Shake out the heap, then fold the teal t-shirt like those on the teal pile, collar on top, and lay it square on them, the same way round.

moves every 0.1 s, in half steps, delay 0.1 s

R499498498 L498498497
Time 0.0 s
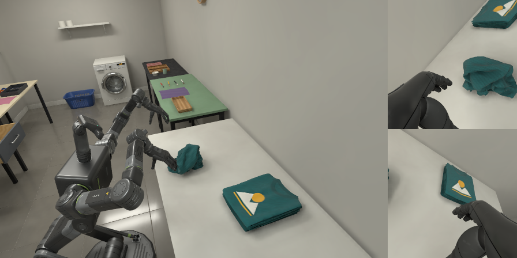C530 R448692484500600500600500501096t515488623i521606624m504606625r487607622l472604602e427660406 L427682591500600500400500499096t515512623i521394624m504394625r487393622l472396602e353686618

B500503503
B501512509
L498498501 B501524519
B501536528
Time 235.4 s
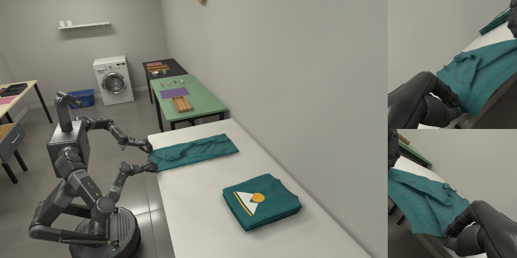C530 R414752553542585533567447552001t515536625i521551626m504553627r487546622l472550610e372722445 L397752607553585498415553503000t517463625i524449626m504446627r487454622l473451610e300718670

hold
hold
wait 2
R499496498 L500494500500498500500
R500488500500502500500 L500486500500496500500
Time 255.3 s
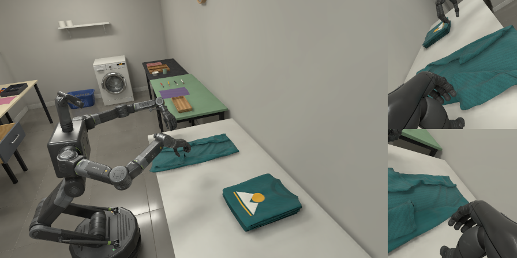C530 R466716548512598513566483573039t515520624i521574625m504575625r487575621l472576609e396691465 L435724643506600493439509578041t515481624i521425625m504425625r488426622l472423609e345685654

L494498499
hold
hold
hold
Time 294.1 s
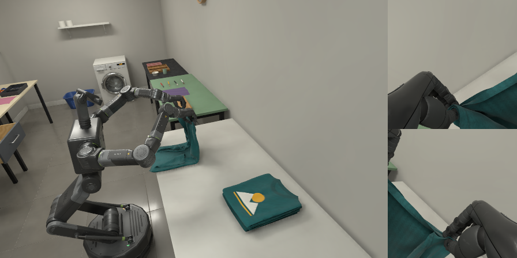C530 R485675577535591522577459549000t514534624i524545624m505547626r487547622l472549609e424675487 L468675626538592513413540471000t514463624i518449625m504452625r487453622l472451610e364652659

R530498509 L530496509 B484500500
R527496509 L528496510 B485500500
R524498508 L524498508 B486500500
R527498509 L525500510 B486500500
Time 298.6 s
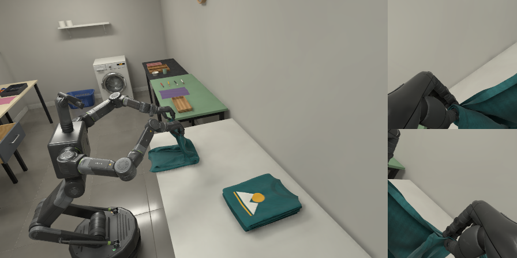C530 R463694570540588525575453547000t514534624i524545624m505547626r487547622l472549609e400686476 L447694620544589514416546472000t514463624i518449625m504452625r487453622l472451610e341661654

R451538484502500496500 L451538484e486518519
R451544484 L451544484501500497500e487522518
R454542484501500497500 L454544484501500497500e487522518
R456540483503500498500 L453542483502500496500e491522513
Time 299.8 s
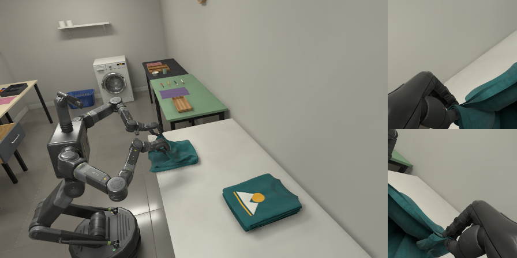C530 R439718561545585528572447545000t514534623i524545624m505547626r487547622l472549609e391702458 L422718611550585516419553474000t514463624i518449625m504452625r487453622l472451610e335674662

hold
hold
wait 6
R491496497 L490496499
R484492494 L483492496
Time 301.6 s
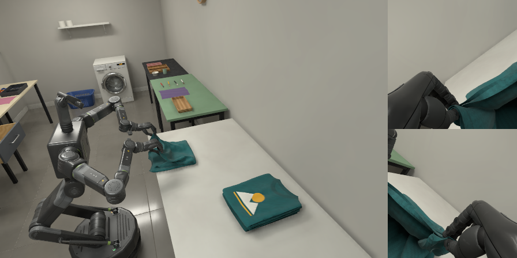C530 R428715557545585528572447545000t514534623i524545624m505547626r487547622l472549609e389702454 L411715608550585516419553474000t514463624i518449625m504452625r487453622l472451610e332672663

R489494498 L489494498
hold
R497498499
hold
hold
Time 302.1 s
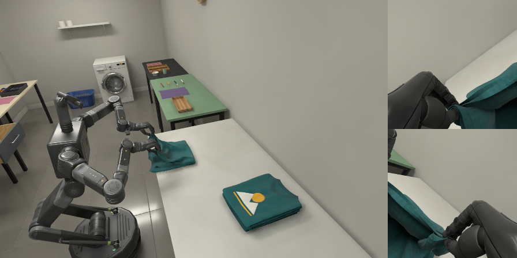C530 R425714556545585528572447545000t514534623i524545624m505547626r487547622l472549609e389701453 L409714607550585516419553474000t514463624i518449625m504452625r487453622l472451610e332672664

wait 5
R497506499 L501506494
R497514499 L504514488501500497500
R496526498 L508526483
R496534498501500497500 L510534479
R496540498 L508540478501500497500
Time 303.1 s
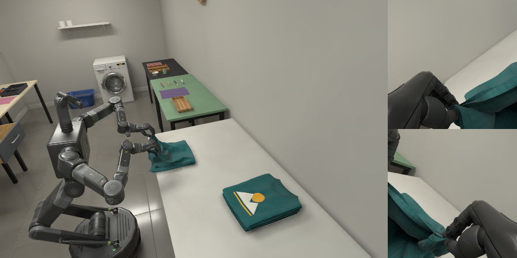C530 R425717556545585528572447545000t514534623i524545624m505547626r487547622l472549609e388703453 L410717605551585517420553474000t514463624i518449625m504452625r487453622l472451610e334674662

R493542497e490518492 L505540478e528524480
R493542497502500499500 L501540480501500497500e525522479
R492542495 L500542481e521526482
R490544495501500497500 L498544482501500497500e518532484
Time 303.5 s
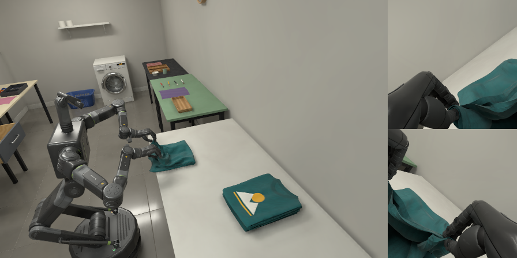C530 R425725556546584529571446545000t514534623i524545624m505547626r487547622l472549609e386707452 L412725601552584517420555474000t514463624i518449625m504452625r487453622l472451610e340679658

R488542496501500497500 L496544483e517530482
R488536496 L495536489
R492526498502500499500 L496526493
R494512499
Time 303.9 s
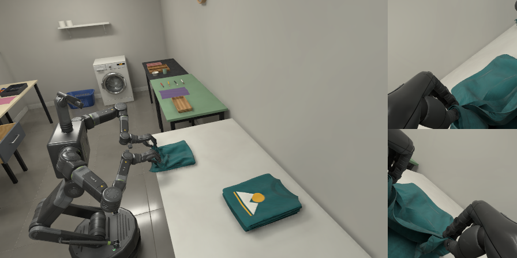C530 R423734555547583529570445545000t514534623i524545624m505547626r487547622l472549609e383712450 L411734597553583517421556474000t514463624i517449625m504452625r487453622l472451610e343684655

hold
L497498499
L497498499
hold
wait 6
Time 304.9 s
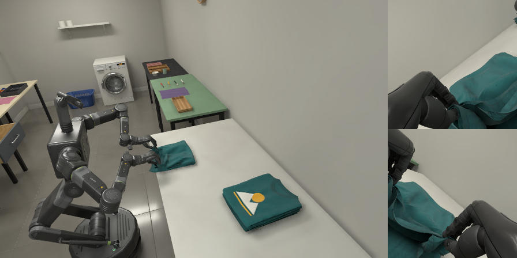C530 R422736555547583530570444544000t514534623i524545624m505547626r487547622l472549609e382713450 L411736597553583517421555474000t514463624i517449625m504452625r487453622l472451610e343686655

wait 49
R497500499 L496500505501500497500
R494504499 L492504510501502497500
R491508497501500497500 L485508517501504497500
R486510497502500496500 L480510520501506497500
R486510497502500496500 L477512520501508497500
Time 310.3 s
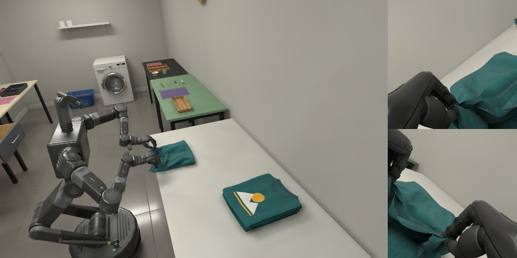C530 R422737555548583530570444544000t514534623i524545624m505547626r487547622l472549609e382713449 L410737599554582517421557476000t514463624i517449625m504452625r487453622l472451610e341687656

R483510496502500496500 L476512518502508496500e475500523
R483512496 L476512515502508496500
R482512495502500496500 L476510511500506496500
R482512495 L473510510500506496500
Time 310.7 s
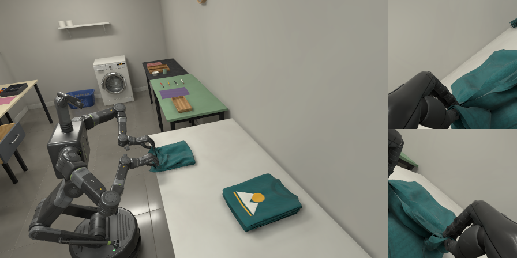C530 R419739554550581531568441543000t514534623i524545624m505547626r487547622l472549609e380716448 L406739602557581515421559481000t514463624i517449625m504452625r487453622l472451610e336687661

R480512494 L470510509501506497500
R480512494501500497500 L470510509501506497500
R481512496502500496500 L473510506501506497500
R483510496 L476510503
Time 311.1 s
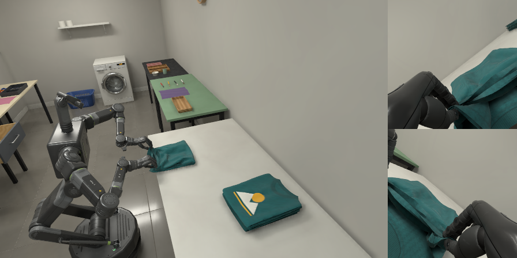C530 R416742553551580532567440543000t514534623i524545624m505547626r487547622l472549609e378718447 L401742604559580512422561484000t514463624i517449625m504452625r487453622l472451610e331689665

R488506496 L482506502501504497500
Le497496502
hold
hold
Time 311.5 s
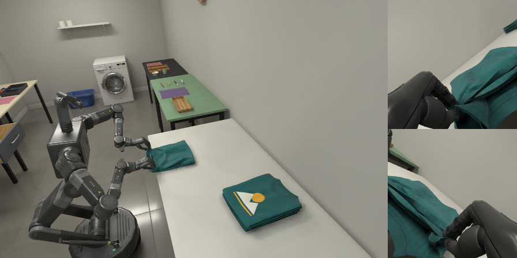C530 R413744552552579533567439542000t514534623i524545624m505547626r487547622l472549609e376720446 L397743605561579511423562486000t514463624i517449625m504452625r487453622l472451610e329690666

L497498499
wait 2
R497498499
hold
L497498499
R494500499502500499500 L493500500
R492504498501500497500 L488504500502502499500
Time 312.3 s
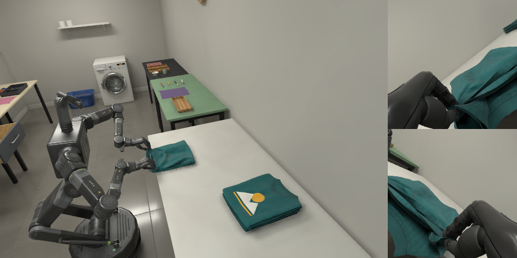C530 R413744552552579533567439542000t514534623i524545624m505547626r487547622l472549609e376720446 L397743604561579511423562486000t514463624i517449625m504452625r487453622l472451610e329690666

R488506496501500497500 L485506503501502497500
R487508494501500497500 L484508501501504497500
R487508494502500496500 L482508502501504497500
R488508496 L484508501501504497500
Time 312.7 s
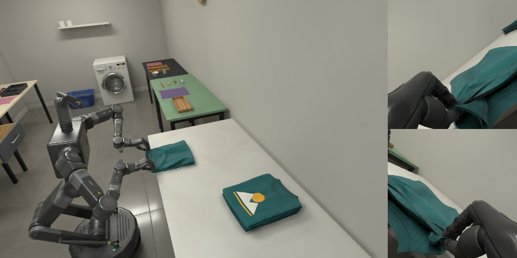C530 R412745552553578533566437542000t514534623i524545624m505547626r487547622l472549609e374721446 L395745605562578510423563488000t514463624i517449625m504452625r487453622l472451610e328691667

R491506497 L487506501
R493502497502500499500
R496500498e503496498 L496500500499500498500
hold
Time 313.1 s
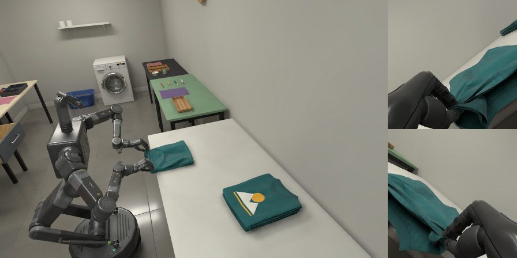C530 R410747551554577534565436541000t514534623i524545624m505548626r487547622l472549609e373722445 L393746605563577509424564489000t514463624i517449625m504452625r487453622l472451610e326692668

hold
hold
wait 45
Rt503517495i496494497m499495497r500501500l500501500 Lt503483494i502513495m501505498r500499500l500499500
R499496498t502509497i497501500m499503498r500507501l499506501 L497496499t502491497i503505498m500497499r500493500l500495500
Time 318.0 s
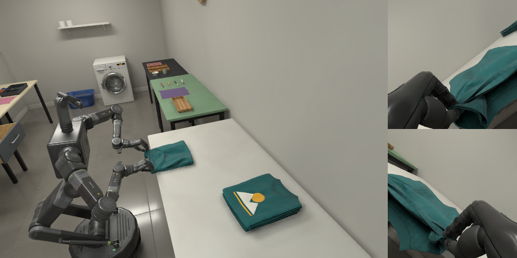C530 R410747551554577534565436541000t514534623i524545624m505548626r487547622l472549609e374722445 L393746605564577509424564489000t514463624i517449625m504452625r487453622l472451610e326693668

Rt501498500i498513502m499515501r499518502l498514501 Lt501504500i502491500m500488500r500487501l499487500
Rt502492501i500519501m500517500r500518500l500518500 Lt500510501i502485500m500486500r500486500l500482500
Rt502490501i499519500m500514499l501515500 Lt500512501i501484499m500487500r501491499
R498498501t501493501i499512499m500507499l502507499 Lt500508501i501490500m500492500r501492499
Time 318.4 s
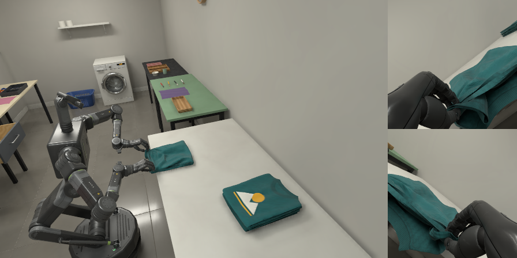C530 R410747551554577534565436541009t515533623i521556626m504560626r487562623l471561610e374721445 L392746605564577509424564489009t515466624i520442625m504442625r487442622l471439610e326693668

Rt500498501i500504500l501503499 L500498500t500503500i500497500r500494500
hold
Rt500501500 Lt500499500
Ri500499500 Li500501500
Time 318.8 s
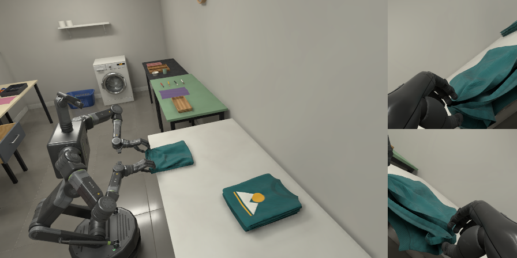C530 R410747551554577534565436541025t515527625i521567625m504566625r487567622l473569609e374721445 L393746605564577509424564489025t515473624i521433625m504434625r487434622l472432610e326693668

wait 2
R494496499t500497500i500503500m500503500r500503500l500503500 L494496499502500499500t500503500i500497500m500497500r500497500l501497500
R492492498501500497500t500491500i500508500m500508500r500509500l500508500 L490492499501502497500t500509500i500492500m500491500r500491500l501491500
R485490495503500493500t500486500i500514500m500513500r500514500l500513500 L484490498501504494500t500514500i500487500m500486500r500488500l500486500
R482488495505500492500t500483500i500517500m500517500r500516500l500516500 L482488497500504493500t500517500i500484500m500483500r500484500l500483500
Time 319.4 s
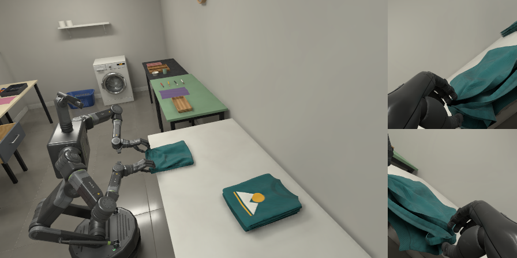C530 R409746551555576535564435541029t515525624i521569625m504570625r487570622l473572609e373722445 L392746605564576509425565489030t515476624i521431625m504431625r487430622l473428610e325693668

R480492494505500492500t500484500i500515500m500515500r500514500l500515499 L478492495502504492500t500516500i500484500m500485500r500486500l500486499e480520506
R478494495505500492500r500510500 L477494494501504490500r500489500e477526508
R476498496505500492500 L477498494501504490500t500505500i500495500l500497499e475528506
R477500498505500492500 L478502495501504490500e477526505
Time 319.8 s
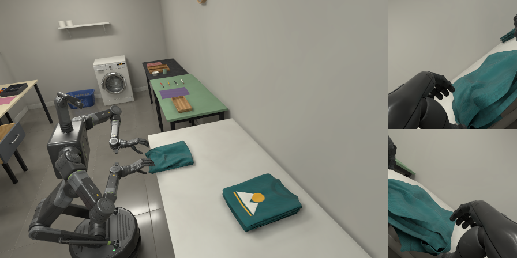C530 R406745550559572537561431539066t515506625i521588625m504588625r487588622l472591608e371723443 L388744604568572508428569492067t515494625i521412626m504412625r487412622l472410609e321696669

R478502500506500494500 L480506494502504492500e479526504
R478506500504500495500 L481510496500504493500e481526503
R484506501502500496500 L485508495501504494500e485520503
R488506500502500496500 L488506496
